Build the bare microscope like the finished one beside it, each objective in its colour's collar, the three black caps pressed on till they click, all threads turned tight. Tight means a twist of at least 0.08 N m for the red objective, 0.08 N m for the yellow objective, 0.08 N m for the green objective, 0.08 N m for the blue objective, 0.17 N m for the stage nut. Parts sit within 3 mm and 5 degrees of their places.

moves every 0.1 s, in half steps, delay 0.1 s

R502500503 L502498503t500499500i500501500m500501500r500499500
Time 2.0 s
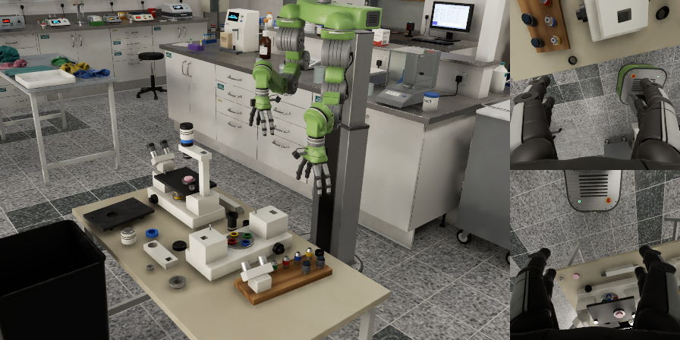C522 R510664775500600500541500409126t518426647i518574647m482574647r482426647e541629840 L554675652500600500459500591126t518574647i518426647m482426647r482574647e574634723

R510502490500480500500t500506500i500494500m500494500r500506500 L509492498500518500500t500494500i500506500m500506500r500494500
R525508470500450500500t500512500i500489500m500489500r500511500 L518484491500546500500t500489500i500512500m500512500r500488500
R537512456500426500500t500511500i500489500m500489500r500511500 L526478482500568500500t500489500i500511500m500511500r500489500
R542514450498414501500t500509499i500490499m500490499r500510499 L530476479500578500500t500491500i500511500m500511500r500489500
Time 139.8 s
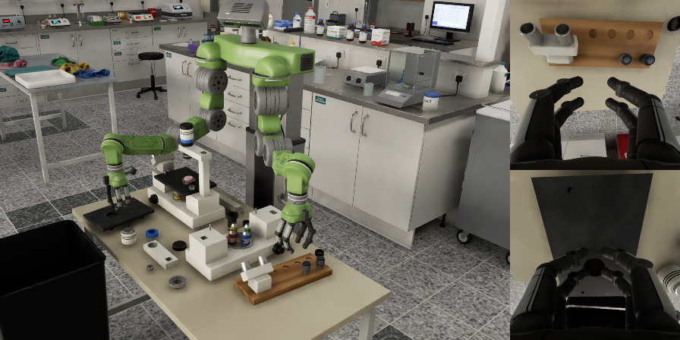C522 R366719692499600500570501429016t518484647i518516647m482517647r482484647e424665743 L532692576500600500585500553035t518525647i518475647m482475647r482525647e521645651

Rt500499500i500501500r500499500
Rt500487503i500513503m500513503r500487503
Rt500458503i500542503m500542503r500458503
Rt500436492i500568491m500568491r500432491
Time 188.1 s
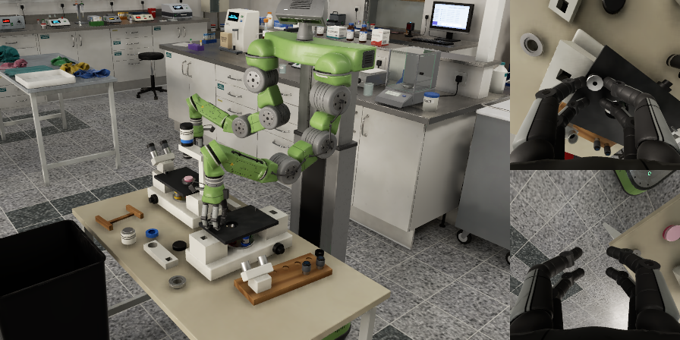C522 R432712820500600500504500400035t518474646i518525647m482525647r482474647e493661774 L468698617500600500542500591021t519519647i518481647m482484646r482516647e528663657

L490498487500622500500t500487495i500522491m500518492r500482492
L488498492500622500500m500512495r500488495
L487498495500622500500t500486495i500521491m500509496r500491496
L484498498500622500500
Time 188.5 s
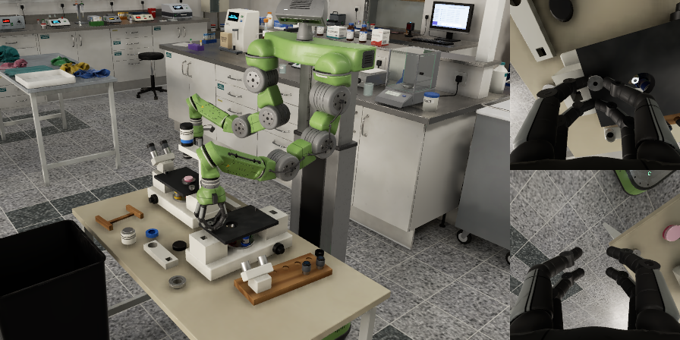C522 R432712820500600500504500400035t518474646i518525647m482525647r482474647e493661774 L465698615500600500593500537018t519517646i518483646m482494642r482506643e527659656

L486498502500622500500i500522491
L485498507501622502500
L487498510501622502500
L491498513500620500500
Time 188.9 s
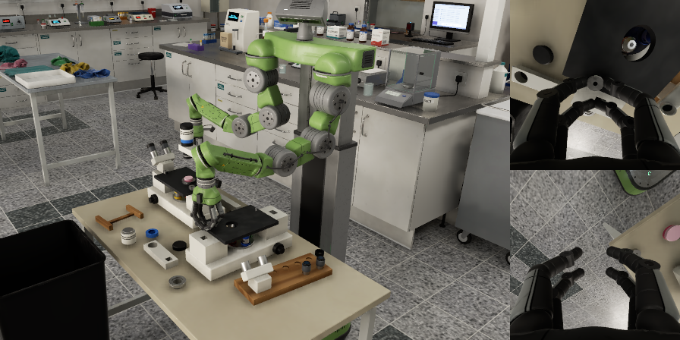C522 R432712820500600500504500400035t518474646i518525647m482525647r482474647e493661774 L461698615500600500583500444018t519517646i518483647m482494642r482506643e525655655

L494498516498620501500
L497498517500622500500
L499498518500622500500
L504498518500622500500
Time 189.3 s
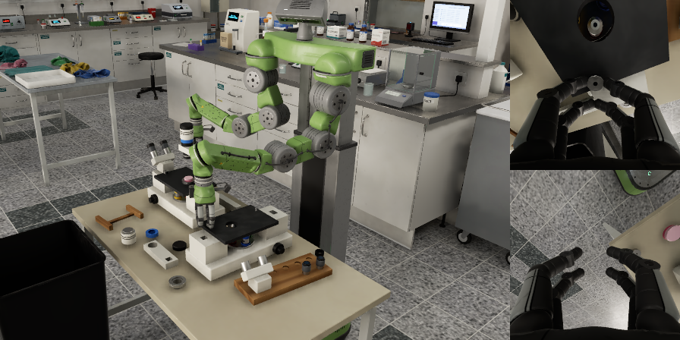C522 R432712820500600500504500400035t518474646i518525647m482525647r482474647e493661774 L459698619500600500512500401018t518517646i518483647m482494642r482506643e524651657

L508498518501622502500
L511498515500622500500
L515498513500622500500
L518500510500622500500
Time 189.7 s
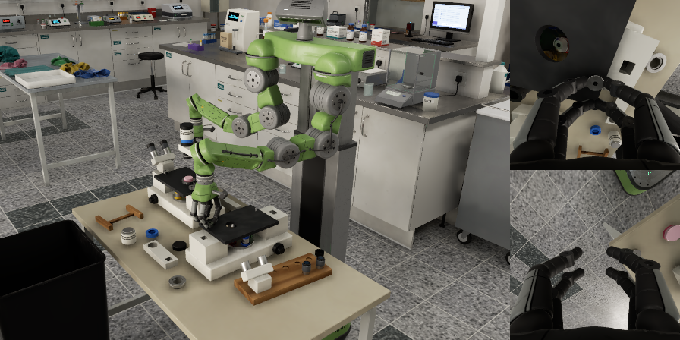C522 R432712820500600500504500400035t518474646i518525647m482525647r482474647e493661774 L461698622500600500432500426018t519517646i518483647m482494642r482506643e526649660

L519498507500622500500
L521498502500622500500
L522498499500622500500
L520500495500622500500i501521491
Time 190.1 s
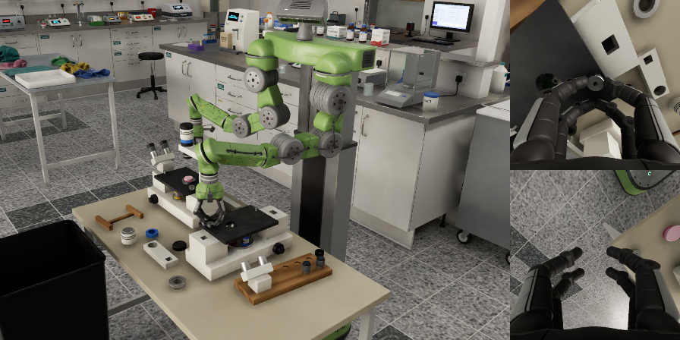C522 R432712820500600500504500400035t518474646i518525647m482525647r482474647e493661774 L464698623500600500400500504018t519517646i518484647m482494642r482506643e530646662

L518500492500620500500
L517498488500622500500e508496499
L514498487500622500500
L510500484500622500500i501521491e502498495
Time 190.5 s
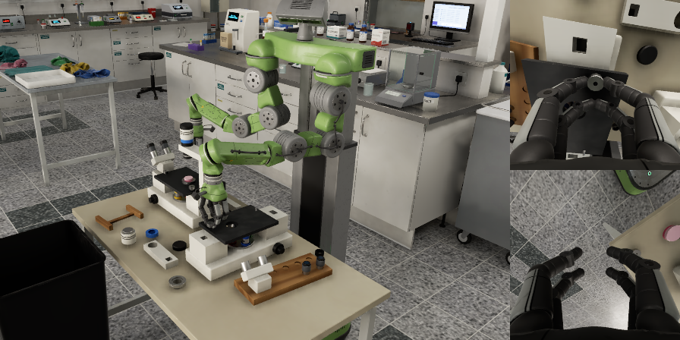C522 R432712820500600500504500400035t518474646i518525647m482525647r482474647e493661774 L467698622500600500438500578018t518517646i518484647m482494642r482506643e533643662

L508500483500614500500i501521491e499496492
L506498489500574500500i501521491e499498494
L503498497500530500500t500486494i501521491e499496498
Li501521491
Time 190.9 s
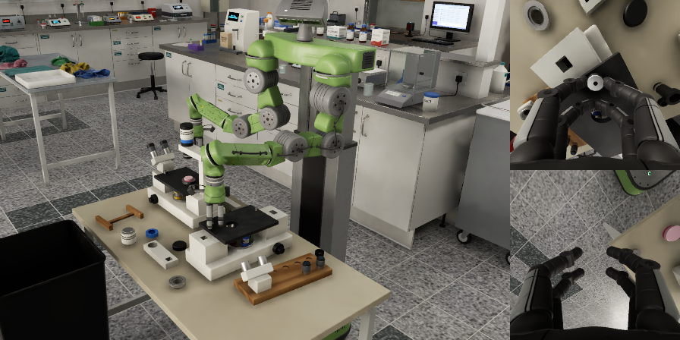C522 R432712820500600500504500400035t518474646i518525647m482525647r482474647e493662774 L468698619500600500497500600018t519517646i518484647m482494642r482506643e533643661

Li501521491
L503498501500492500500t500490496i501516494m500507497r500493497
L501498508500450500500t500497499i500506498m500502499r500498499
L498498514500404500500t500501500i500499500m500499500r500501500
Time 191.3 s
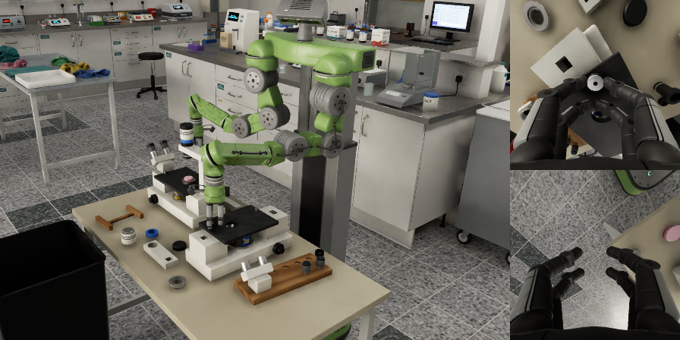C522 R432712820500600500504500400035t518474646i518525647m482525647r482474647e493662774 L468698619500600500493500600018t519517646i518483647m482494642r482506643e533643661

L495498518500378500500t500501500i500499500m500499500r500501500
L491498515500374500500t500501500i500498500m500498500r500502500
L488500512500374500500t500502500i500498500m500498500r500502500
L484500509500374500500t500504500i500496500m500492501r500507501
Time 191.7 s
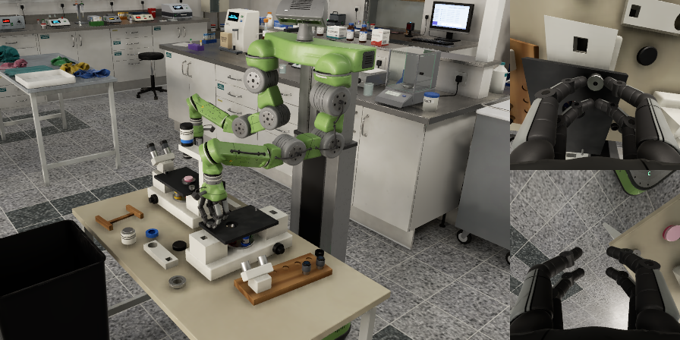C522 R432712820500600500504500400035t518474646i518525647m482525647r482474647e493662774 L467698622500600500421500561023t518520647i518480647m482492643r482508643e532647662

L483498506500374500500t500504500m500489503r500511503
L485498500500372500500t500501500m500489503r500511503
L485498496498374501500i500499499m500492502r500508502
L486500493498374501500r500505501
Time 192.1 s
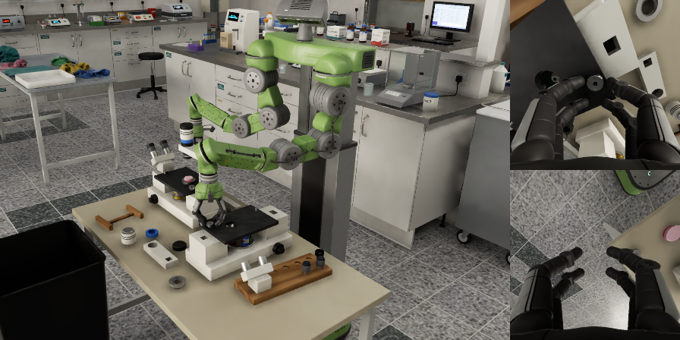C522 R432712820500600500504500400035t518474646i518525647m482525647r482474647e493662774 L463698623500600500403500476030t518523647i518477647m482481646r482519646e529651661

L486498489500374500500m500497501
L489498485501372502500
L494498481501374502500
L498500481500374500500
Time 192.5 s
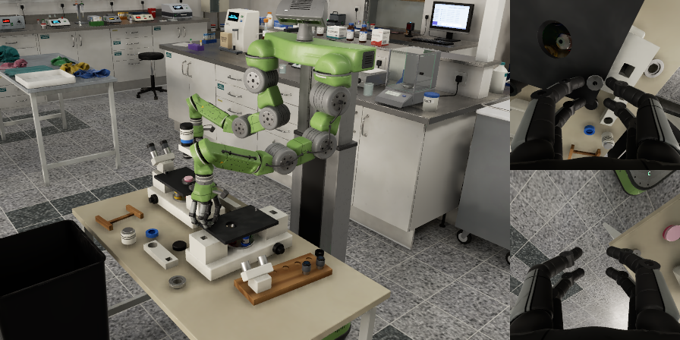C522 R432712820500600500504500400035t518474646i518525647m482525647r482474647e493662774 L460698621500600500458500409030t518523647i518477646m482477647r482522646e525654659

L503498481500374500500
L507498481500374500500
L511500482500374500500
L513500485500374500500
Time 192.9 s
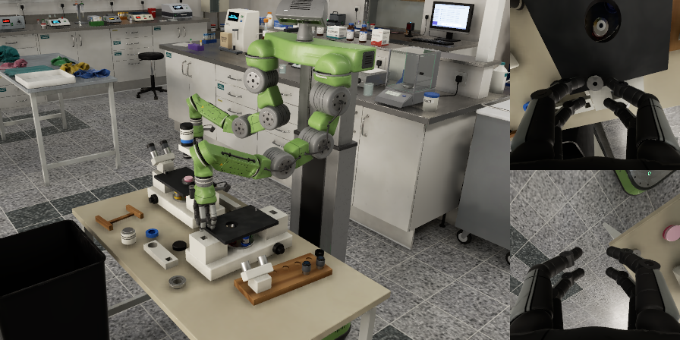C522 R432712820500600500504500400035t518474646i518525647m482525647r482474647e493662774 L460698617500600500544500410030t518523647i518477646m482477647r482522646e523657656

L517498488500374500500
L520498491500372500500
L520498495500374500500
L522500499500374500500
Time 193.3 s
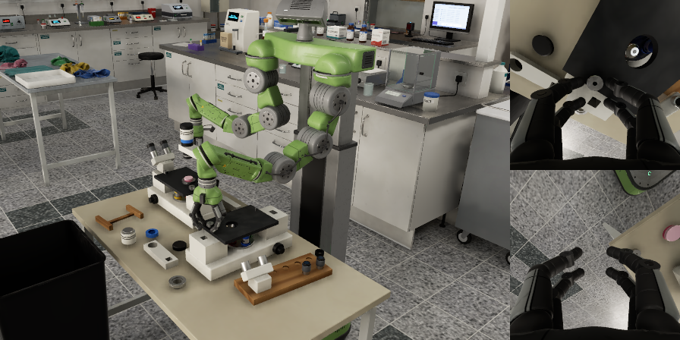C522 R432712820500600500504500400035t518474646i518525647m482525647r482474647e493662774 L463698615500600500598500479030t518523647i518477646m482477647r482522646e524661654

L521498504500374500500
L520500506500374500500t500497500i500502500m500503500r500498500
L518498511500374500500t500495500i500504500m500505500r500496500
L515500513500382500500t500495500m500505500r500496500
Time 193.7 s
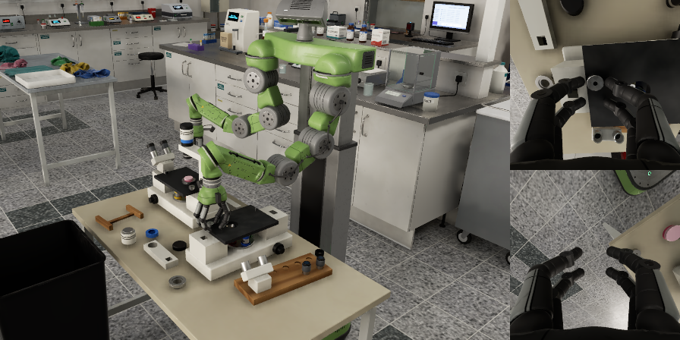C522 R432712820500600500504500400035t518474646i518525647m482525647r482474647e493662774 L467698615500600500577500563027t518521647i518478646m482479647r482521646e526664655

L509498509500424500500t500495500i500504500m500505500r500496500
L503498503500478500500t500499500i500504500m500504500r500496500
L498500495500544500500i500504500r500496500
L492500488500596500500t500496499i500503499m500503499r500498499
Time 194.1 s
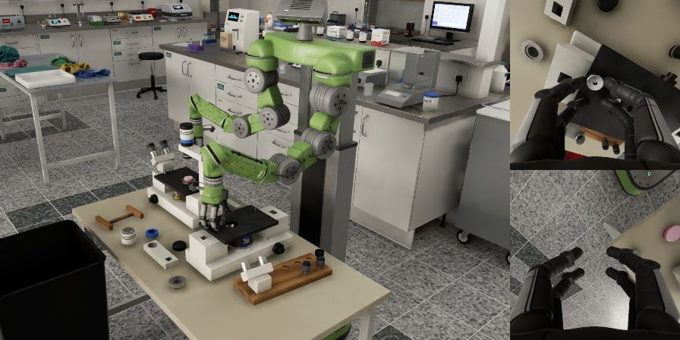C522 R432712820500600500504500400035t518474646i518525647m482525647r482474647e493662774 L468698617500600500546500589021t518518647i518481647m482484647r482517646e528663657

L488500488500622500500t500490496i500510496m500510496r500491496
L487498491500626500500t500485494i500517493m500516493r500485493
L484498494500626500500t500484493i500519492m500516492r500485493
L483498497501626502500t500485494i500520492m500510495r500490496
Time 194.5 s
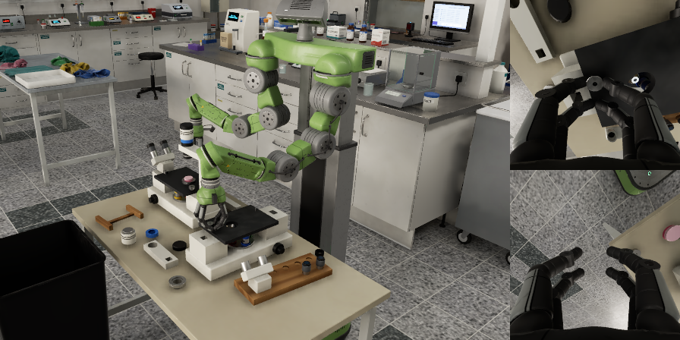C522 R432712820500600500504500400035t518474646i518525647m482525647r482474647e493662774 L466698615500600500594500535019t519517646i518482646m482493643r482508643e526660656

L482498504501628502500
L484498507500626500500
L485498511500626500500
L489498514500626500500
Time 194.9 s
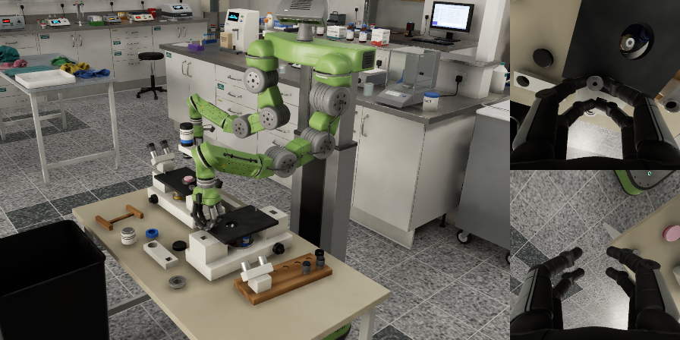C522 R432712820500600500504500400035t518474646i518525647m482525647r482474647e493662774 L461698615501600500580500440018t519516646i518482646m482495642r482506642e524656655

L493496519501628502500
L497496519501626502500
L502498519500626500500
L505498520500626500500
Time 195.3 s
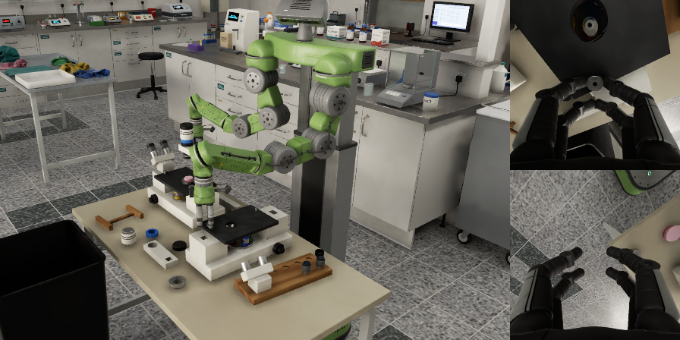C522 R432712820500600500504500400035t518474646i518525647m482525647r482474647e493662774 L459699619500600500502500400018t519516646i518482646m482495642r482506642e524652657

L511498519500628500500
L514498518500626500500
L517498514500626500500
L520498511500626500500
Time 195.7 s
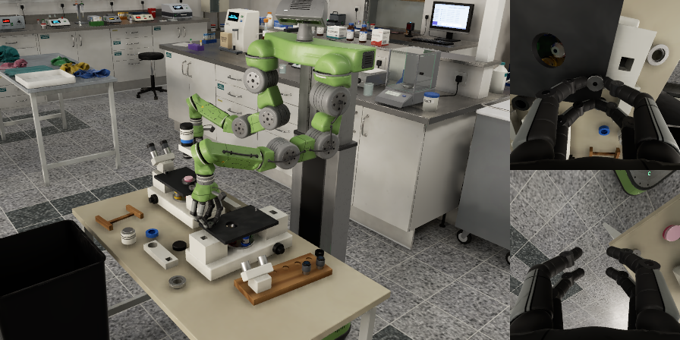C522 R432712820500600500504500400035t518474646i518525647m482525647r482474647e493662774 L461699622500600500423500436018t519517647i518482646m482495642r482506642e527650660

L522498505500626500500
L521498504502626499500
L521500504502628499500
L521498497500628500500
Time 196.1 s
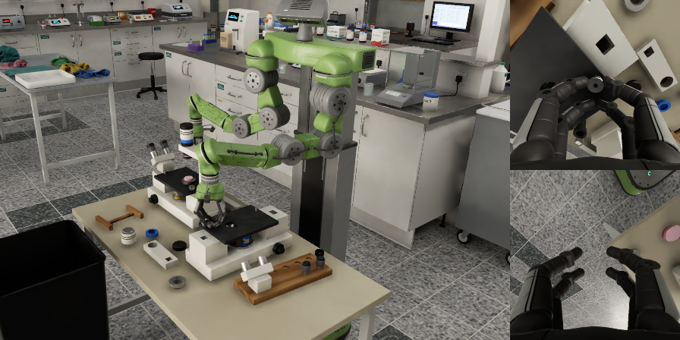C522 R432712820500600500504500400035t518474646i518525647m482525647r482474647e493662774 L465698623500600500402500519018t520517647i518483646m482495642r482506642e530646662

L519500494500628500500t498486494i501516493m500507497r500493497
L517500490502626499500t498485494i501518492m500509496r500492496e507492497
L517500488502628499500i501518492e504494494
L514500487500618500500t499489496i501514495m500507497r500494497e499500492
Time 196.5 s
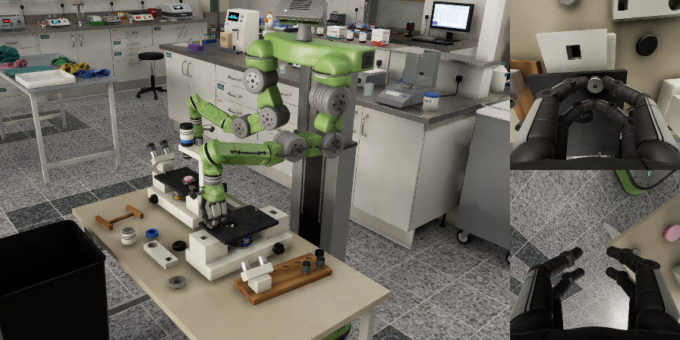C522 R432712820500600500504500400035t518474646i518525647m482525647r482474647e493662774 L467698621500600500455500589016t520516647i518484646m482495643r482506642e533643662

L511500491500576500500t500496499i500505499m500502499r500498499e499502494
L510500498500532500500t500501500i500499500m500499500r500501500
Lt500501500m500499500r500501500
L504502498t500502499i500500499m500498500r500502500
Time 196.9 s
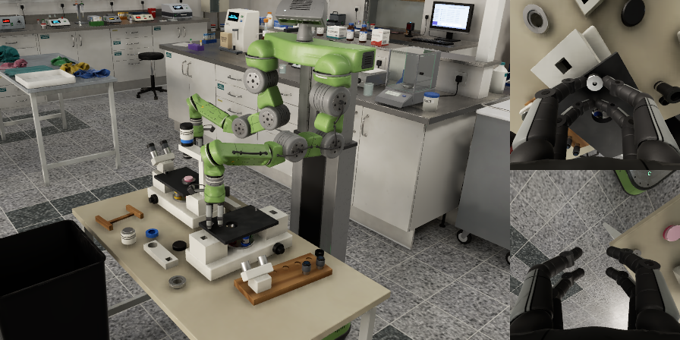C522 R432712820500600500504500400035t518474646i518525647m482525647r482474647e493662775 L468698619499600500499500600021t520517647i518481647m482493643r482508643e533643661

Lt500502499i500499499m500498500r500502500
Lt499505500i500496500m500492501r500508501
Lt499505500i500495500m500489502r500510502
Lt499503500i500497501m500489503r500510503
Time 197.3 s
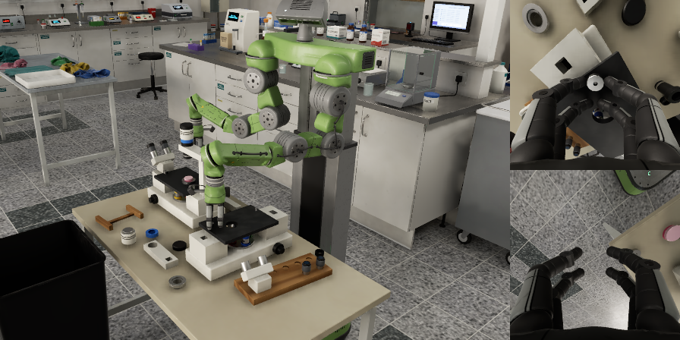C522 R432712820500600500504500400035t518474646i518525647m482525647r482474647e493662774 L468699619500600500499500600027t519522646i518479646m482488644r482513643e533643661

Lm500492502r500507502
Lm500495501r500505501
Li500501500m500497501r500503501
hold
hold
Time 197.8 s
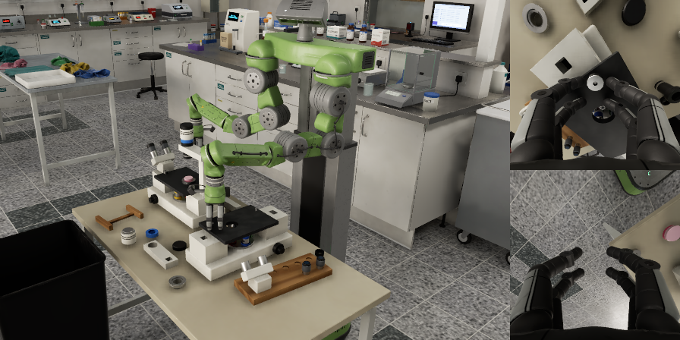C522 R432712820500600500504500400035t518474646i518525647m482525647r482474647e493662774 L468699619500600500499500600031t519523646i518477647m482478646r482522646e533643661

L501498506500458500500m500499500
L499496512500414500500
L496498515500394500500
L493498514500392500500
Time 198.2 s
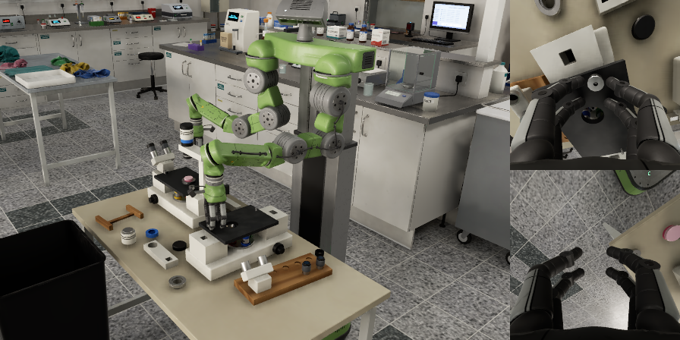C522 R432712820500600500504500400035t518474646i518525647m482525647r482474647e493662774 L468698621500600500462500592030t519523646i518477647m482477646r482523646e533645661

L492500512500392500500
L491498509500392500500
L488498508500392500500
L489498505500400500500t500498500i500503500m500503500r500498500
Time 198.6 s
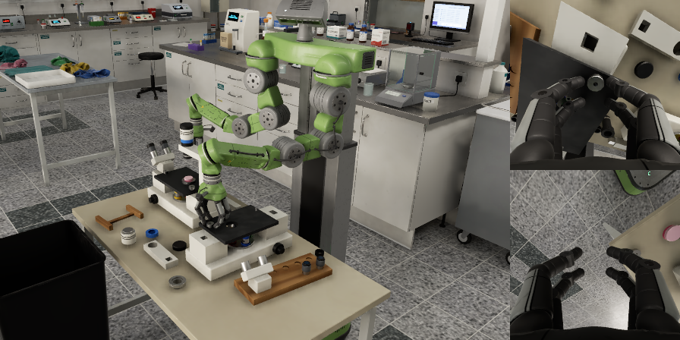C522 R432712820500600500504500400035t518474646i518525647m482525647r482474647e493662774 L466698623500600500408500540030t519523646i518477647m482477646r482523646e531649662

L493500503501434502500t500496500i500505500m500505500r500496500
Lt500496500i500505500r500496500
L502500499500496500500t500496500i500505500m500505500r500496500
Lt500496500i500501500m500505500r500496500
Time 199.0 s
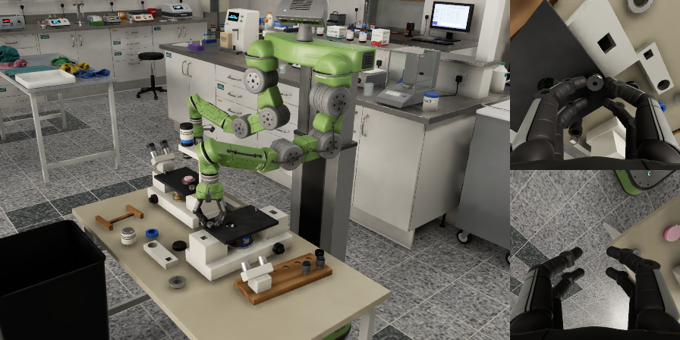C522 R432712820500600500504500400035t518474646i518525647m482525647r482474647e493662774 L464698623500600500400500502023t519519646i518481647m482481646r482519646e530651661

Lt500498500m500505500r500496500
Lt500501500m500505500r500495500
Lm500505500r500495500
Lm500505500r500495500
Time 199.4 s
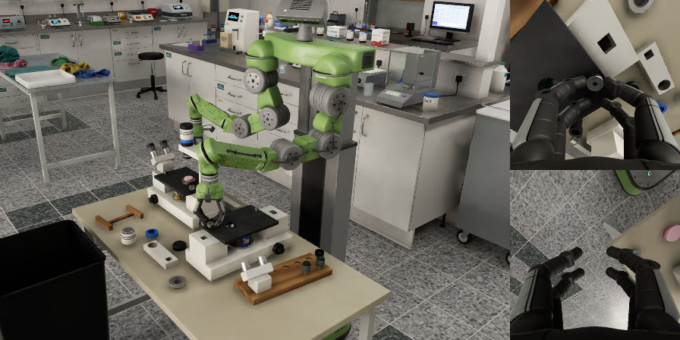C522 R432712820500600500504500400035t518474646i518525647m482525647r482474647e493662774 L464698623500600500400500502022t519519647i518481647m482487647r482514646e529651661

Lm500505500r500495500
Lm500505500r500495500
Lm500505500r500495500
Lr500495500
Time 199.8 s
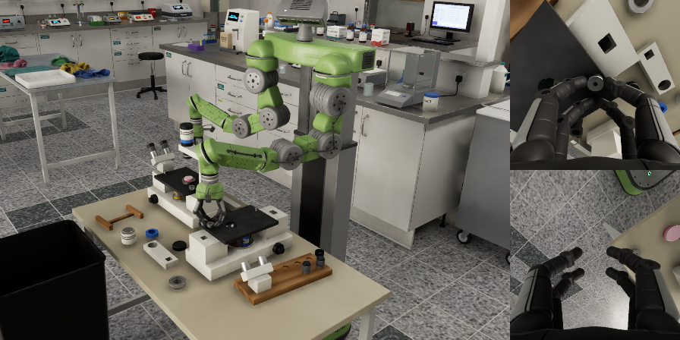C522 R432712820500600500504500400035t518474646i518525647m482525647r482474647e493662774 L464698623500600500400500502023t519519647i518481647m482493647r482508647e529651661

Lt500493498i500511497m500509496r500491496
Lt500481492i500528487m500526484r500475485
Lt500471484i500541474m500538470r500462471
L502498499500504500500t499469483i500543471m500540467r500460468
L506496499500522500500t499469482i500543471m500540467
L508496499501540502500t500470483m500540468
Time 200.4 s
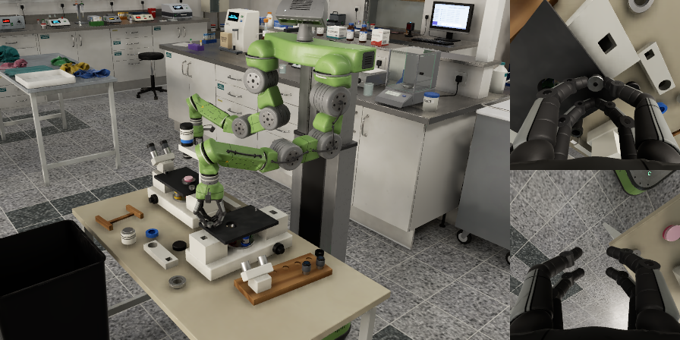C522 R432712820500600500504500400035t518474646i518525647m482525647r482474647e493662774 L464699623500600500400500503016t519516645i518484646m482496645r482505645e529651661

L510496498501552502500
L510496498498556501500
L509496496498556501500
L509496496500552500500
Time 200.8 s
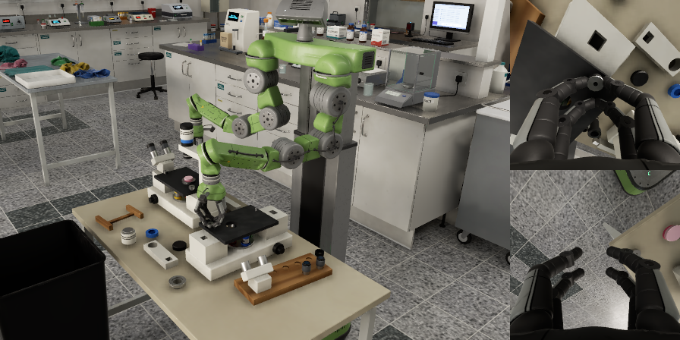C522 R432712820500600500504500400035t518474646i518525647m482525647r482474647e493662774 L465699623500600500406500535016t520516645i518484646m482496645r482505645e531650662

L507496497500534500500
hold
hold
Lt498470483i501540474
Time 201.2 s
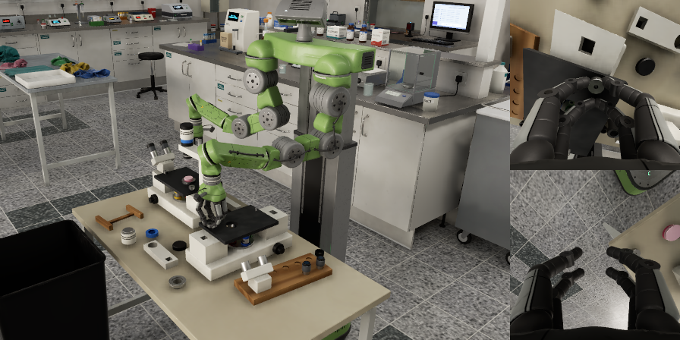C522 R432712820500600500504500400035t518474646i518525647m482525647r482474647e493662774 L466699621500600500417500556014t520516645i518486645m482496645r482505645e531648661

Lt499476488i501532482m500532478r500468478
Lt500492497i500512495m500512494r500488494
Lt500501500i500500501m500499500r500501500
Lt500501500i500499500
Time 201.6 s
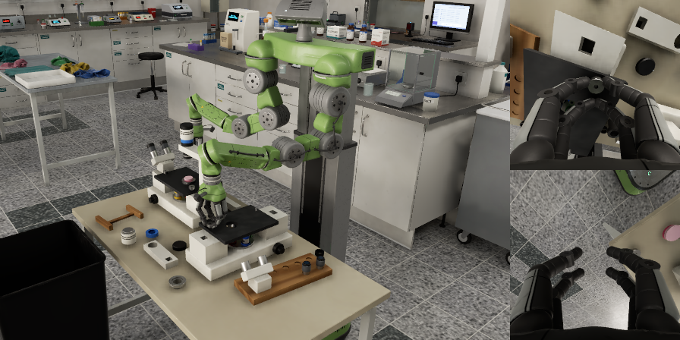C522 R432712820500600500504500400035t518474646i518525647m482525647r482474647e493662774 L466698622500600500417500556015t520516646i518485646m482495646r482505645e532648661

Lt500501499i500499499m500499499r500501499
Lt500501500i500499499m500499500r500501500
Lt499504500i500496499m500494500r500507500
Lt499507500i500494500m500486501r500514501
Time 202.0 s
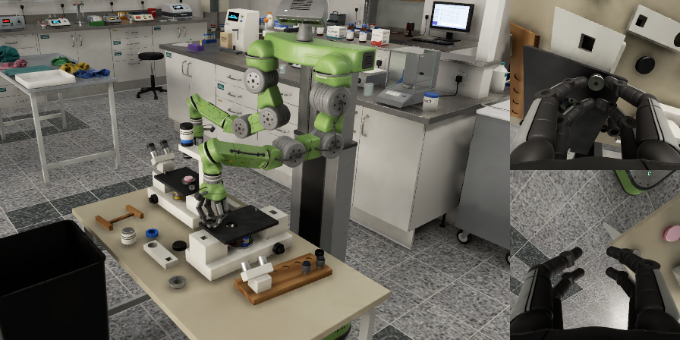C522 R432712820500600500504500400035t518474646i518525647m482525647r482474647e493662775 L467698622500600500417500556022t520520646i518482646m482493646r482508646e532648662

Lt499507501i500493501m500486501r500513501
L502500499t499502501i500497501
Lt499498500i500500501m500495500r500504500
Lt499496500
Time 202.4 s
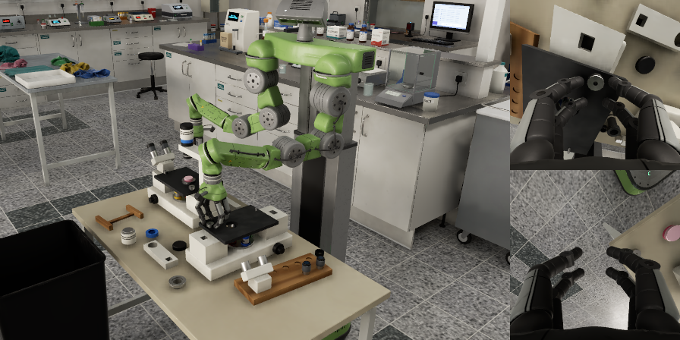C522 R432712820500600500504500400035t518474646i518525647m482525647r482474647e493662774 L466698623500600500417500556036t519527647i518475646m482479647r482521647e532649662

Lt500497500
hold
hold
L505500498500522500500
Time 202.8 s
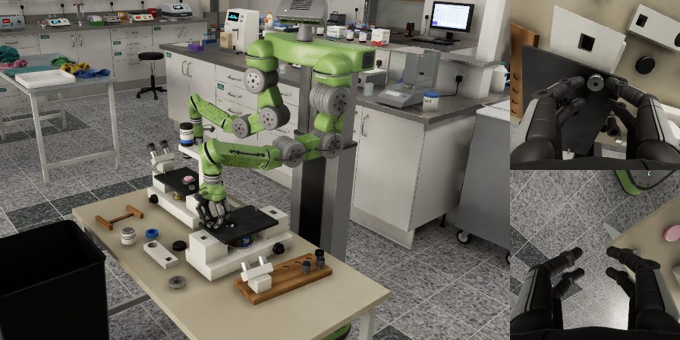C522 R432712820500600500504500400035t518474646i518525647m482525647r482474647e493662774 L466698623500600500417500556030t519523647i518477647m482477647r482522646e532649662

L507500497500540500500t500497500i500504500m500503500r500498500
L505498498500532500500t500495500i500506500m500505500r500495500
Lt500495500i500506500m500505500
Lt500495500i500506500m500505500r500495500
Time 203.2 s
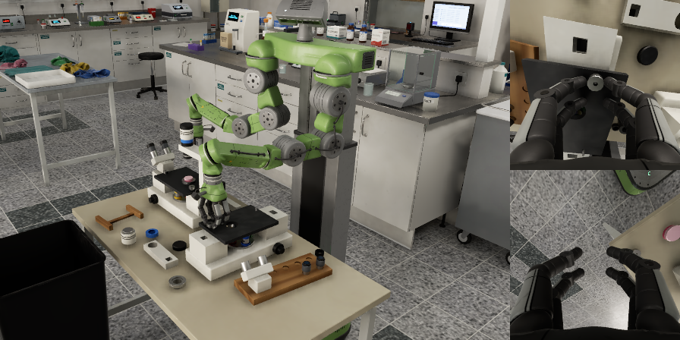C522 R432712820500600500504500400035t518474646i518525647m482525647r482474647e493662774 L467698622500600500430500571023t519519647i518481647m482480647r482520646e532648662

Lt500500499i500501500m500505500r500495500
Lt500500499i500501499m500505500r500495500
Lm500505500r500495500
Lm500505500r500495500
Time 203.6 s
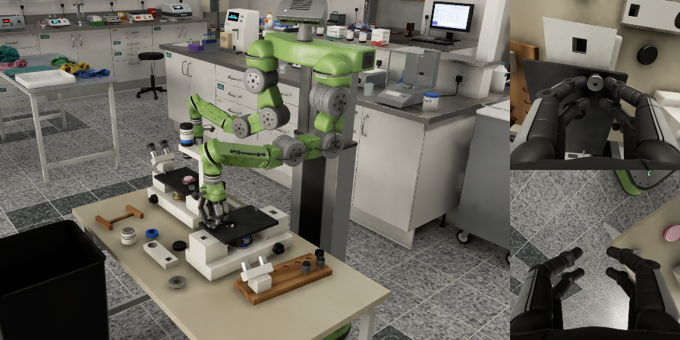C522 R432712820500600500504500400035t518474646i518525647m482525647r482474647e493662774 L467698622500600500429500571022t519519646i518481647m482486647r482514647e532648662

Lm500505500r500495500
Lm500505500r500495500
Lm500505500r500495500
Lm500505500r500495500
